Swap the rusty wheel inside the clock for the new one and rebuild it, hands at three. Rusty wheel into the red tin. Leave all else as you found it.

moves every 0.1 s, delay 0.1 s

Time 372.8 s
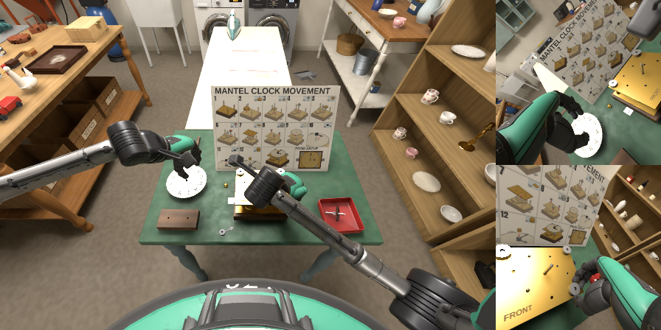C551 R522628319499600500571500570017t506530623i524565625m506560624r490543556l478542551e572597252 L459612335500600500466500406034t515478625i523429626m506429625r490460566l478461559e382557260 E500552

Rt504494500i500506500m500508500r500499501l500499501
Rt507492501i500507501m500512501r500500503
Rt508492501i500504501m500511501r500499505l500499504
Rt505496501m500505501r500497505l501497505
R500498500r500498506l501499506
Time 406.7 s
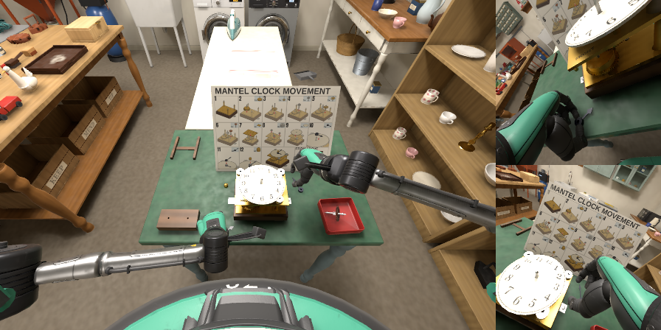C551 R536618332475597504494494600017t515524624i515569625m506543574r490540566l479539560e617559254 L479654304500600500529500404004t518468606i519440608m507457566r490459559l479460554e405584261 E500552

R555484506500481483500 L504464504500501500500e496491511
R552485506500482483500 L508453507499503500500m500499499r500499499l500499499
R540488504500485487500 L510444509499505500500
R524493502500490492500 L516443516500507501500
R511497501 L524450524500511501500e514489527
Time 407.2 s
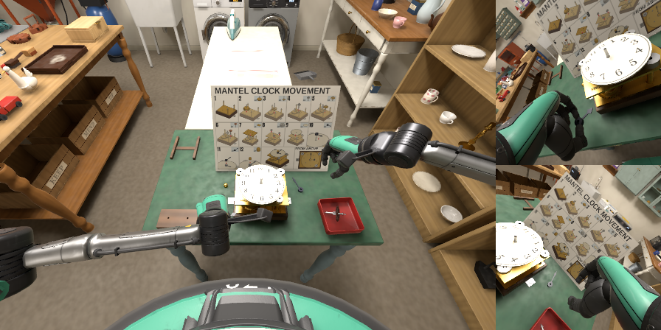C551 R559612334498600501467499594017t515524624i515569625m506543574r490540566l479539560e623545249 L484630308500600500523500403005t518468606i519440608m507456564r490458558l478459553e404579268 E500552

L534462533500516500500e521489532
L541474540500519500500e526489532
L544484542500520500500e529491529
L543486541500519500500
L534494532500515499500
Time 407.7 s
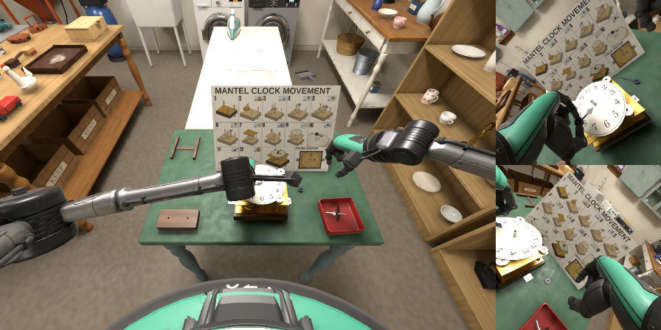C551 R559612334499600501466499594017t515524624i515569625m506543574r490540566l479539560e623545249 L503617327499600500492500400005t518468606i519440608m507456564r490458558l478459552e417574283 E500552

L521505519500510499500
L509511508
hold
hold
hold
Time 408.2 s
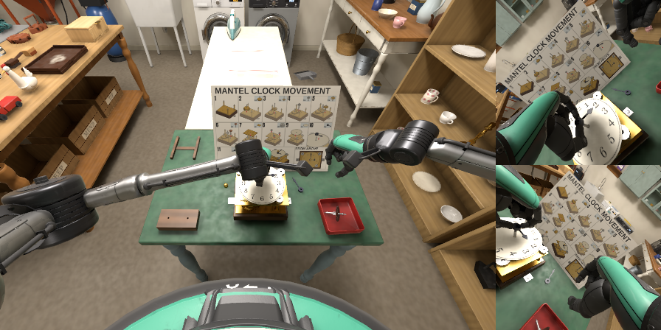C551 R559612334499600501466499594017t515524624i515569625m506543574r490540566l479539560e624545249 L509619332500600500483500401005t518468606i519440608m507456564r490458558l478459552e422574285 E500552

Li501505497
hold
hold
hold
L499503500500504500500
L499506500500507500500
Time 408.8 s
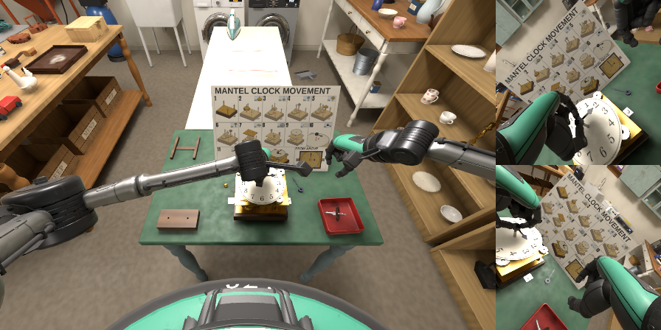C551 R559612334499600501466499594017t515524624i515569625m506543574r490540566l479539560e623545249 L509619332500600500483500402005t518468606i519440608m507456564r490458558l478459552e421574284 E500552

L499507500
L500506500
L500506500
L500506500
L500508500
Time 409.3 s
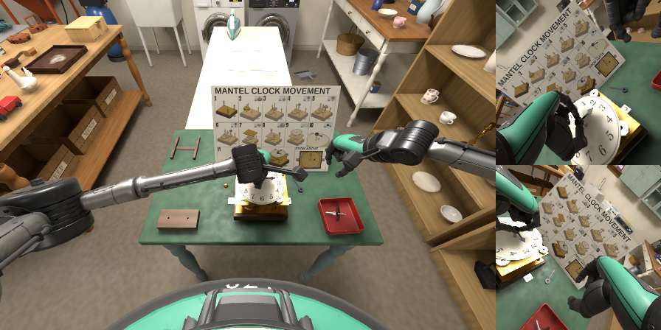C551 R559612334499600501466499594017t515524624i515569625m506543574r490540566l479539560e623545249 L509623332500600500477500403005t518468606i519440608m507456564r490458558l478459552e420574284 E500552

L500510500
L500512500
L500511500
L500507500
hold
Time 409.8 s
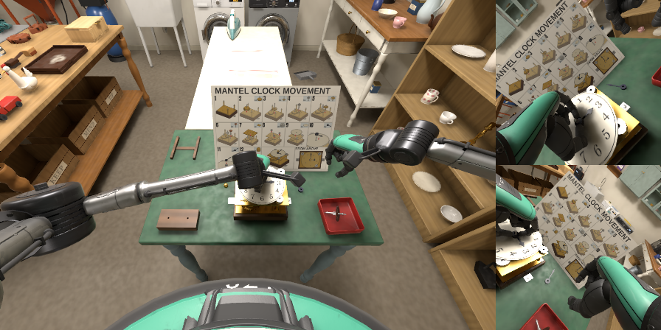C551 R559612334499600501466499594017t515524624i515569625m506543574r490540566l479539560e623545249 L509628332500600500477500403005t518468606i519440608m507456564r490458558l478459552e421576282 E500552

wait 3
Lt500499500i500503499
Lt500500501i500501500
Lt500501500i500499500
Lt500502500i500498500
Lt500503500i500497500
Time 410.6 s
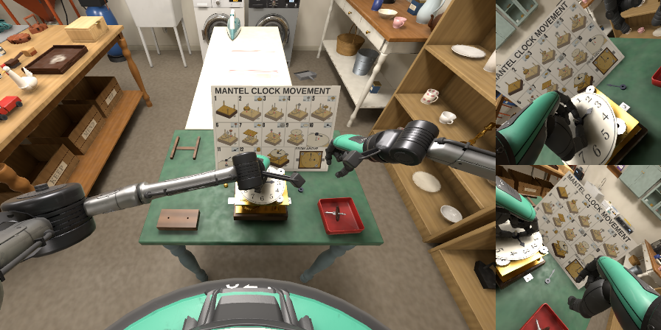C551 R559612335499600501466499594017t515524624i515569625m506543574r490540566l479539560e623545249 L509628332500600500477500403006t518468606i519440608m507456564r490458558l478459552e421576283 E500552

Lt500504500i500497500
Lt499509501i498490500m500501504r500500502l500501502
Lt499509502i498489501m500500506l500501504
Lt499508501i498490501m500500506r500501506
Li498494501m500500506l501501505
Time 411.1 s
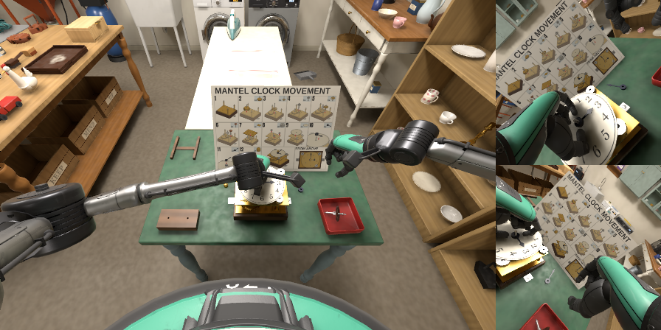C551 R559612334499600501466499594017t515524624i515569625m506543574r490540566l479539560e623545249 L509628332500600500477500403020t517477606i517429607m507456570r490459560l478460556e421576283 E500552

L499495499t500501500i499499501r500501506
L499482499t500498500i500502500r500501503e497492506
L500473500t500495499i501505499m500500497r500500498l500500498
L500472500t500495499r500500497
L500480500t500499500i500501500m500500501r500500501l500500501
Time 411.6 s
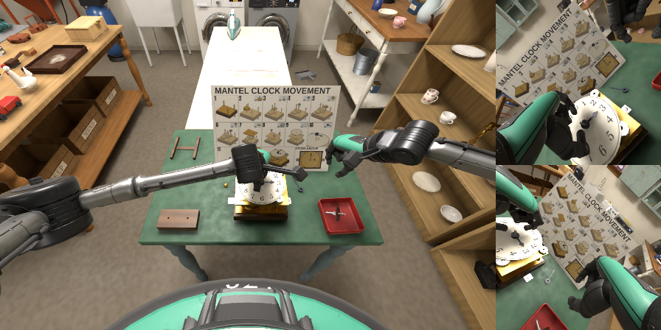C551 R559612334499600501466499594017t515524624i515569625m506543574r490540566l479539560e623545249 L509618332500600500477500403016t517474606i517431607m507456571r490460563l478460557e420573285 E500552

L500489500t500501500i500501500
Lt500499500i500503500m499500500r500499500l501500500
Lt500501500i500499500m500500501r500500501l500500501
Li500498501m500500501
hold
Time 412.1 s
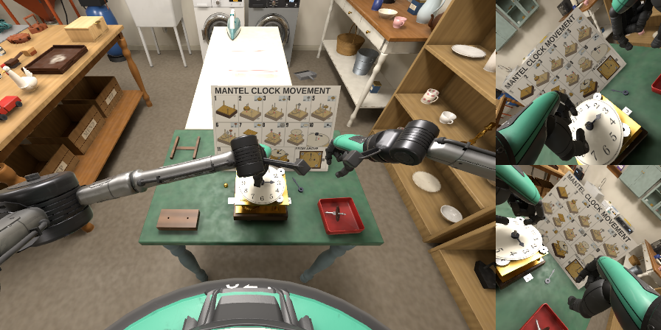C551 R559612334499600501466499594017t515524624i515569625m506543574r490540566l479539560e623545249 L509616332500600500477500403016t517475606i517431607m506457573r490460566l478461559e420572285 E500552

L500500500
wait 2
Rt500499501i500502501
Rt499492502i499510502
Rt499480502i499523501
Rt500470499i500527499
Rt501475498i501525497
Rt501482497i501515497
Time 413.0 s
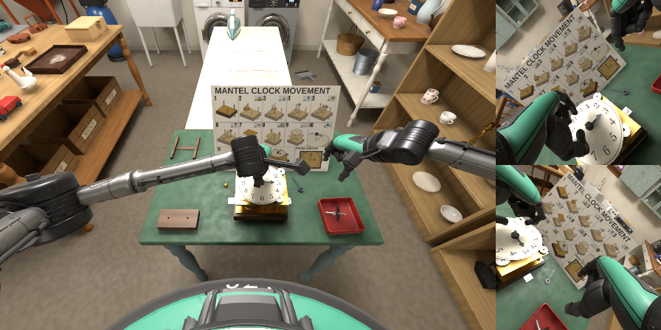C551 R559612334499600501466499594053t515501626i514594626m506543574r490540566l479539560e623545249 L509617332500600500477500403018t517476606i517430608m506456574r490460566l478461560e420572285 E500552

Rt500491498
hold
hold
R494516504500506500500t500506501i500495501 L484498501500501500500
R487534509500513500500t500511501i500489501 L466496502500503500500
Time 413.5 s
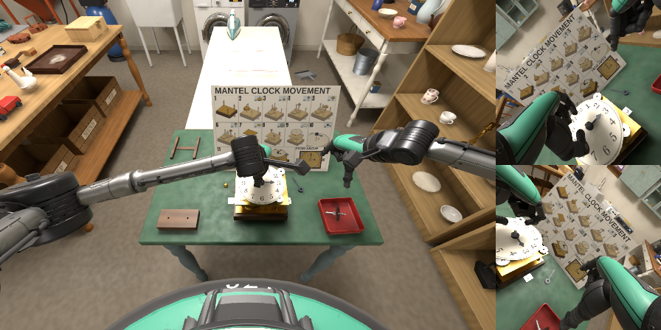C551 R559613335499600501469499595068t515489623i515602625m506543574r490540566l479539560e623546250 L507616332500600500477500403018t517476606i517430608m506456574r490460566l478461560e418572285 E500552

R480549513499519500500t500512501i500488500 L449495503500504500500
R478555515500522500500t500511499i500493499e472544524 L441494503500504500500e448480477
R478556514500522500500t500511493i500493491 L436494503500504500500e447474473
R480552513501520499500t500513485i500489483 L436493503499504500500e450472469
R487541508501514499500t501511484i501489483 L439494502499504500500e456472468
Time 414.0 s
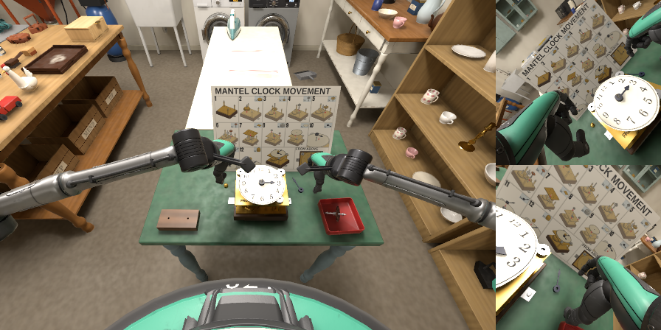C551 R549640342499600500502500600038t515510618i515583618m506543574r490540566l479539560e609567261 L478614333500600500470500405018t517476606i517430608m506456574r490460566l478461560e393562272 E500552

R493528504501508500500t501509488i501491489 L445494502500503500500
R499514501t501511495i501491497 L459496501500502500500
R500505500t500502498i500499499l500500499 L473497501500502500500
Rt500501499i500499500l500499500 L487498501
R500500501t500501499i500497500
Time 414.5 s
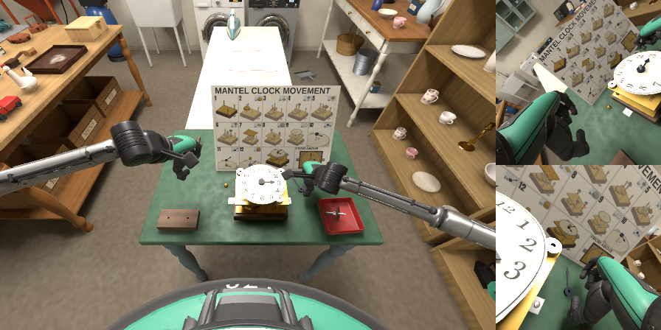C551 R547647343499600501509500600024t516520606i516574607m506543574r490540566l479539559e605572262 L459612335500600501466501406018t517476606i517430608m506456574r490460566l478461560e381553262 E500552

Rt500503500 L500500500
Rt500503500
Rt500501500i500499500l500501500
Rt501504499i501496499m501500499r500500498l500501498
Rt500499500i500499500m500500501r500500501l500501500
Rt500503499i500496499m500500499r500500499l501500499
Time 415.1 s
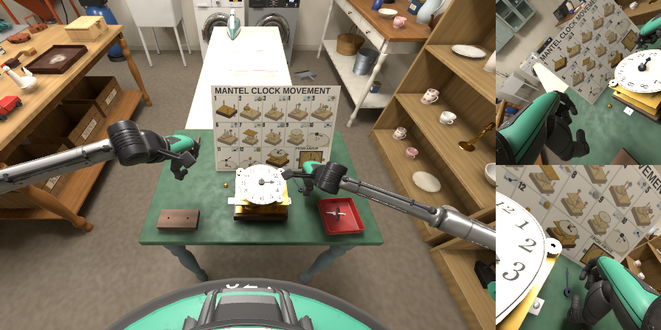C551 R547647343499600501509499600016t517524606i517568607m506543573r490540565l478539559e605572262 L459612334500600500466500406018t517476606i517430608m506456574r490460566l478461560e381553262 E500552

Rt500500501i499502501m500500501r500500501l501500501
hold
hold
Ri500501500
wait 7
R499507498500513500500
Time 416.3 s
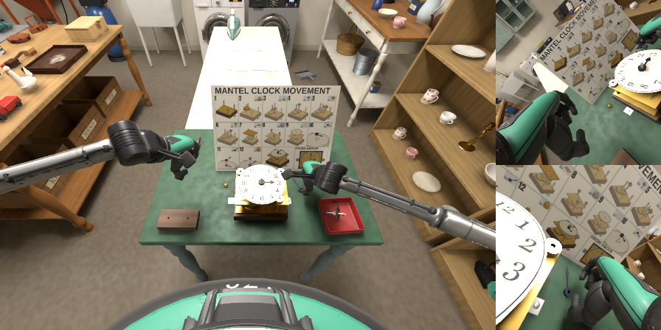C551 R547647343499600501509499600017t517525607i517569608m506543574r490540566l479539560e605572262 L459612334500600500466500406018t517476606i517430608m506456574r490460566l478461560e381553262 E500552

R498514496500524500500
R497517496500520500500
R499514498500509499500
R501512499
R500511499500501500500t500503500i500497500
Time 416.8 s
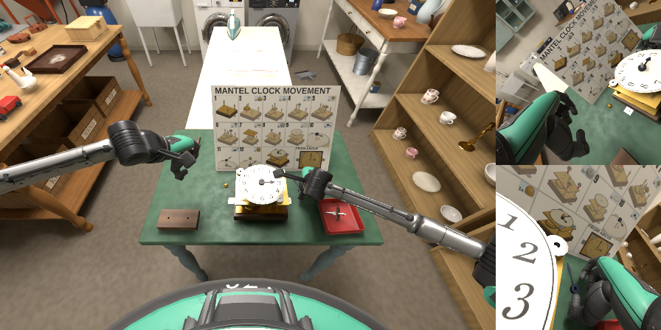C551 R547655342500600501532499595017t517525607i517569608m506543574r490540566l479539560e598579262 L459612334500600500466500406018t517476606i517430608m506456574r490460566l478461560e382553262 E500552

R501507500t501505500i501495500
R500503500
Ri500495500
Ri500495500
Rt500501500i501495500
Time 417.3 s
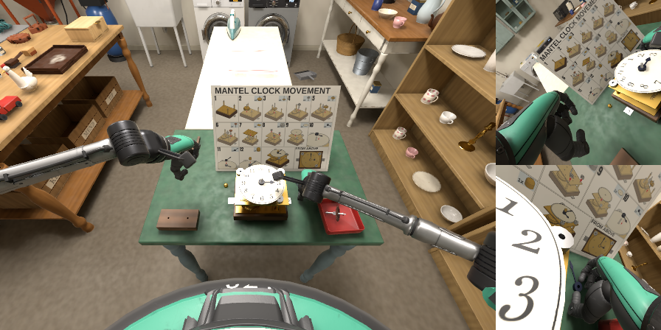C551 R547656342500600501533500594008t518530607i518563608m506543574r490540566l479539560e598579262 L459612334500600500466500406018t517476606i517430608m506456574r490460566l478461560e381553262 E500552

Rt500502500i501495500
Rt500504500i501495500
Rt500501499i500499499
Rt500503498i500497498m500500497r500500498l500500498
Ri500497497r500500497
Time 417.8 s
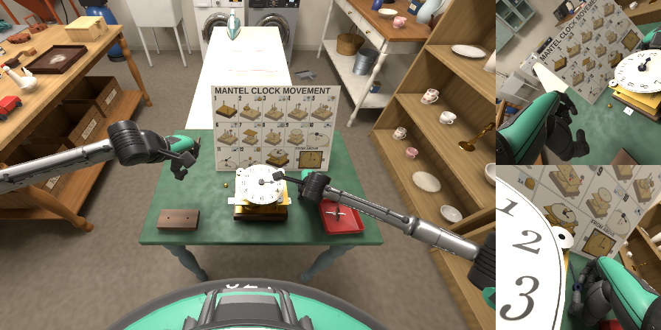C551 R547656342500600501533500594006t518530607i518560608m506543574r490540566l479539559e598579262 L459612334500600500466500406018t517476606i517430608m506456574r490460566l478461560e381553262 E500552

Rt500504498i500495498m500500497l500500497
Ri501495498m500500497r500500497
Rm500500497r500500497l501501498
Rm500500497l501501498
Rm500500497r500500497l500501498
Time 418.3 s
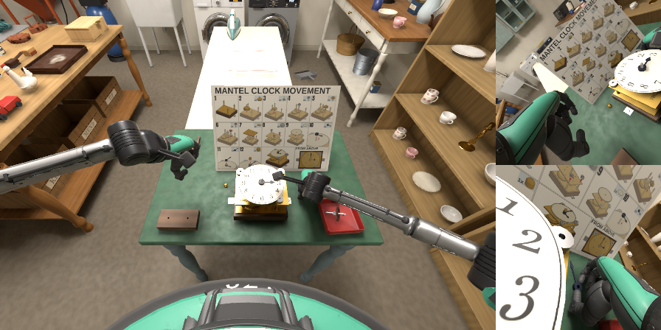C551 R547656342500600501533500594004t518532606i518560608m506543569r490540561l479540555e598579262 L459612334500600500466500406018t517476606i517430608m506456574r490460566l478461560e381553262 E500552

R500495500 L492500500500499500500
R499488500m500500497r500501498l500500498 L478500500500497500500
R497477499e506492503 L463500499500496500500
R493466498500502500500e507490505 L454499499500495500500
R489455496500503500500m500501499r500501499l500501499 L455499499500495500500
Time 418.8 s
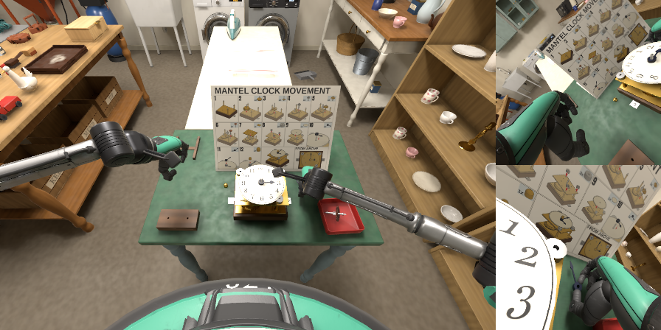C551 R546648341500600501534499594004t518532606i518560608m506543565r490541559l479540553e600577263 L447612334500600500471500404018t517476606i517430608m506456574r490460566l478461560e377547255 E500552

R486447495499504500500 L466499500500496500500
R480444494499506500500 L480500500
R472448491499509500500 L492500500
R460459488499513500500e469509523
R449473485499516500500e454515526
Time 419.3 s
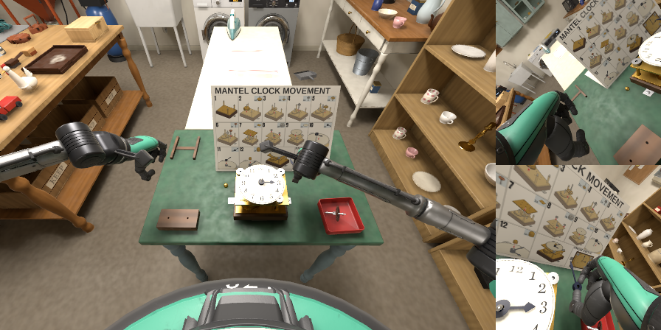C551 R533623338499600501546500589005t518532606i518560608m506544564r490542558l478541552e595577269 L437612334500600500474500403018t517476606i517430608m506456574r490460566l478461560e374543249 E500552

R444482484499518500500e444517525
R445487484500517499500e441515521
R457494487500513499500e452510514
R475505493500508500500
R491510497
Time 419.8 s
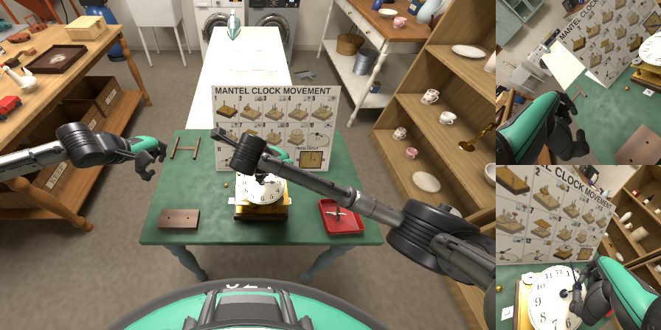C551 R511618331500600501567499575005t518532606i518560608m506544564r490542558l478541552e572583277 L437612334500600500474500403018t517476606i517430608m506456574r490460566l478461560e375543249 E500552

R498507499
hold
hold
hold
hold
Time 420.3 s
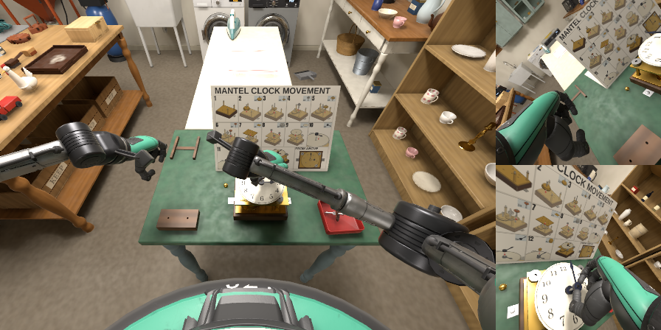C551 R510620331499600501567500574005t518532606i518560608m506544564r490542558l478541552e571583277 L437612334500600500474500403018t517476606i517430608m506456574r490460566l478461560e374543249 E500552

hold
hold
hold
hold
R501502500500497500500
R501504501500495500500
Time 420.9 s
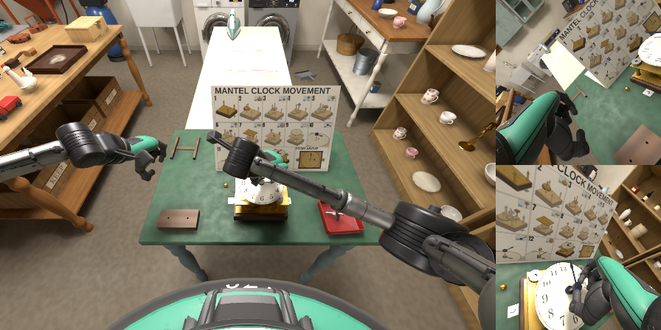C551 R510620331499600501567500574005t518532606i518560608m506544564r490542558l478541552e571583277 L437612334500600500474500403018t517476606i517430608m506456574r490460566l478461560e374543249 E500552

R501506501500495500500
R501506500500498500500
R501507500
R500507500
R500509499
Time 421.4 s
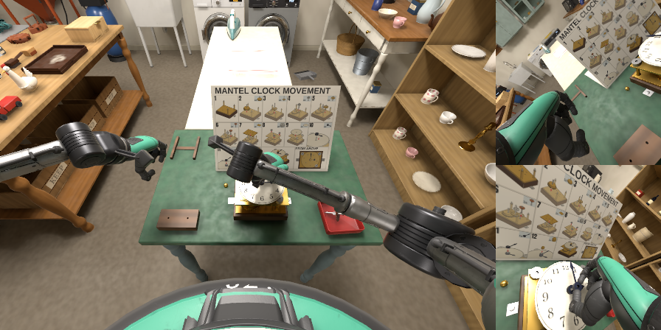C551 R511623331499600501563500578005t518532606i518560608m506544564r490542558l478541552e572584276 L437612334500600500474500403018t517476606i517430608m506456574r490460566l478461560e374543250 E500552

R500511499
hold
hold
R500500500
hold
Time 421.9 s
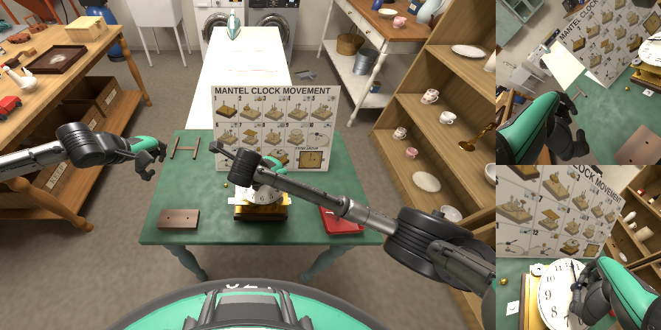C551 R511626331499600501563500578005t518532606i518560608m506544564r490542558l478541552e572584275 L437612334500600500474500403018t517476606i517430608m506456574r490460566l478461560e374543250 E500552

hold
R500500501500497500500
R500500501500494500500
hold
R501500500500498500500t500501499i501496498
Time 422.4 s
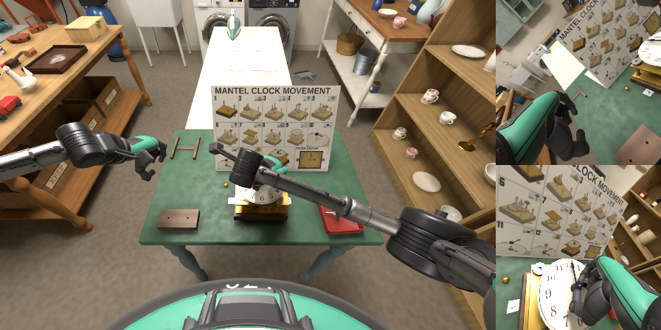C551 R511626331499600501559500581005t518532606i518560608m506544564r490542558l478541552e574584275 L437612334500600500474500403018t517476606i517430608m506456574r490460566l478461560e374543250 E500552

Rt500501500i500499500
R500501500t500499500i500501500
Rt500499500
Rt500498500i500502500
Rt500497501i500502500
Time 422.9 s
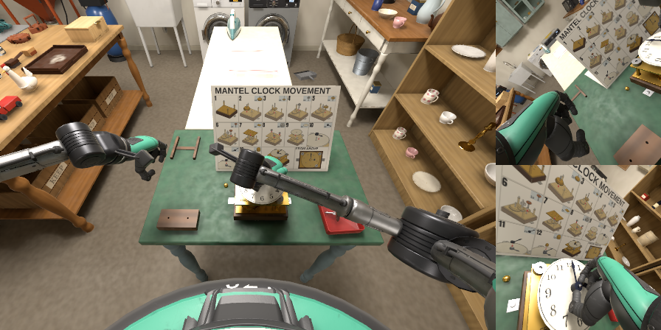C551 R511626331499600501559500581008t518530606i518562608m506544564r490542558l478541552e574584275 L437612334500600500474500403018t517476606i517430608m506456574r490460566l478461560e374543250 E500552

Rt499494500i499507499m500500502r500500501l500499501
Rt499493500i499508500m500499505r500499504l501498503
Rt499496500i499506500m500499507l500499503
Rm500500506r500500504
R500497500m500500505r500501503l500500502
R500488499r500500502
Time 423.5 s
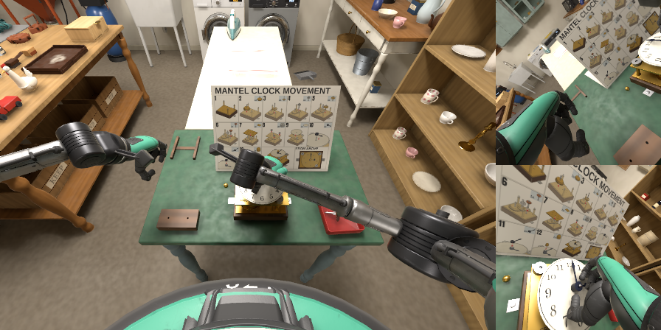C551 R511626331500600501559500581018t517524607i517570608m506543572r490541563l478540556e574584275 L437612334500600500474500403018t517476606i517430608m506456574r490460566l478461560e374543250 E500552

R500479499r500500502l500500502
R500476500l500500502
R500480500r500500502e501493507
R500488500
Rr500499501l501500501
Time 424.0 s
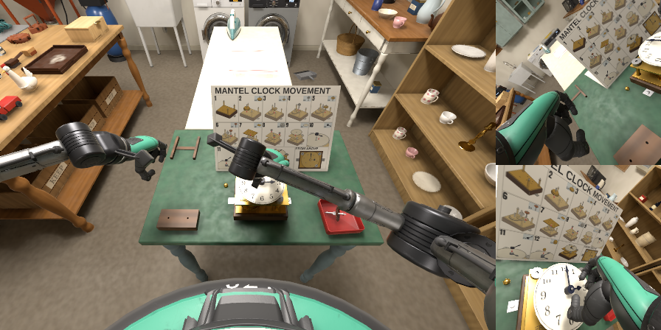C551 R511617331499600501559500581017t517524607i517570608m506543574r490541565l478540558e574582278 L437612334500600500474500403018t517476606i517430608m506456574r490460566l478461560e374543250 E500552

L500500500
Rm500500501
Rl500499501
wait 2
R516498501500491500500 L511508503500501500500t500499500i500502499
R534497502500481500500 L523517507500502500500t500496499i500505498m500500498r500500498l501500498
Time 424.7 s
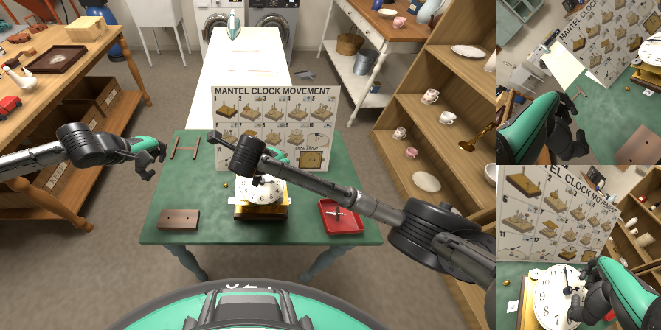C551 R512617331500600501555500583017t517524607i517570608m506543575r490540566l479539560e577581277 L438613335500600500474500404017t517476606i517431608m506456574r490460566l478461560e375544251 E500552

R551495504500472500500 L537527511499504500500t500499500i500502499m499500500r499500500l501500500
R559494505500467500500 L544531513500505500500i500499501m500500501r500500501
R563493505500464500500e577453462 L547534513500506500500r500500501
R563493503500464500500e568444457 L546535513501506500500e530530530
R559492503500465500500 L546535514501505500500
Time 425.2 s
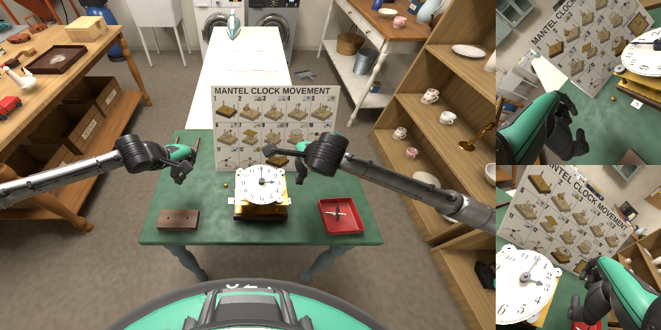C551 R544614333500600500497500600017t517524607i517570608m506543575r490540566l479539560e611563261 L461630341500600499464499407016t517475606i517431608m506456575r490460566l479461560e386560265 E500552

R554492503500468500500 L545534514501505500500
R542494504501476501500 L543533512500505500500
R528495503501485501500 L538530511501505500500
R514498502500493501500 L525525508
L512520504
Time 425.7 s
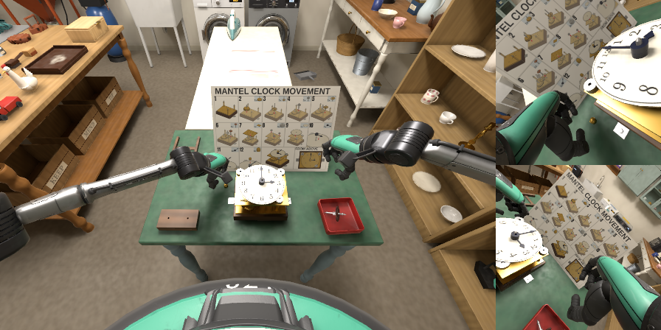C551 R559612334500600501466499594017t517524607i517570608m506543575r490540566l479539560e623547249 L478645346500600499458499409016t517475606i517431608m506456575r490460566l479461560e403572275 E500552

L503511501
R499499499500500500500 L500504500
hold
hold
hold
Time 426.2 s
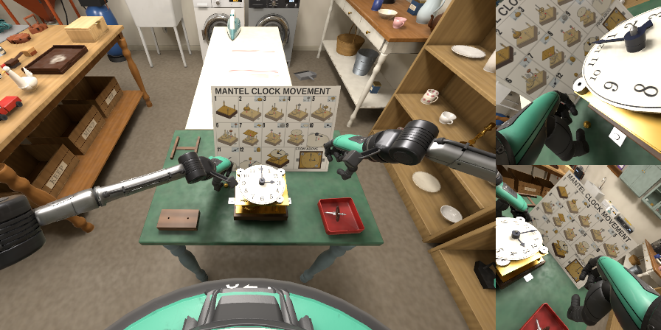C551 R559612334500600500466499594017t517524607i517570608m506543575r490540566l479539560e623547249 L480647347500600500458500409016t517475606i517431608m506456575r490460566l479461560e405573275 E500552

hold
hold
L501508500
R500500500 L501516500
L501517500
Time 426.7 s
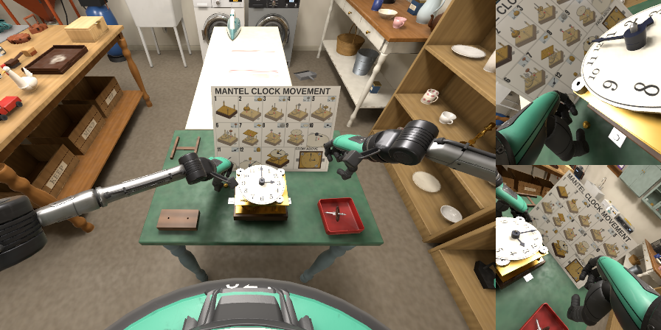C551 R559612334500600500466499594017t517524607i517570608m506543575r490540566l479539560e623547249 L480651347500600500458500409016t517475606i517431608m506456575r490460566l479461560e406574275 E500552

L500513500
L501511500
L500510499
L500506500
hold
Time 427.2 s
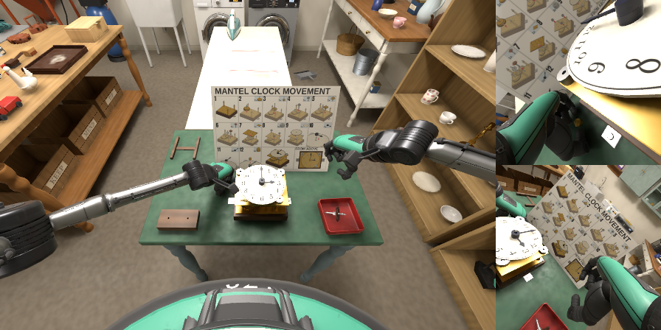C551 R559612334500600500466499594017t517524607i517570608m506543575r490540566l479539560e623547249 L480656347500600500458500409016t517475606i517432607m506456575r490460566l479461560e408577274 E500552

hold
Lt501498500i500502500
Lt501495500i500505500
hold
Li500504501
Li500504501
Lt500499501i500504501
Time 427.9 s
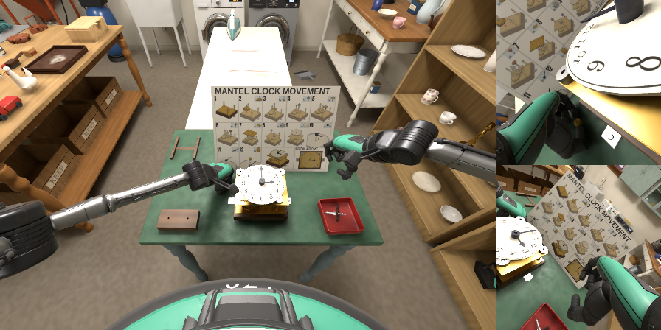C551 R559612334500600500466499594017t517524607i517570608m506543575r490540566l479539560e623547249 L480656347500600500458500409009t518470606i518437607m506456575r490460566l479461560e408577274 E500552

Lt500498500i501504500
Lt500497500i501505500
Lt500496500
Lt500501500i499500500
Lt500498499i500501499m500500498r500500499l500500499
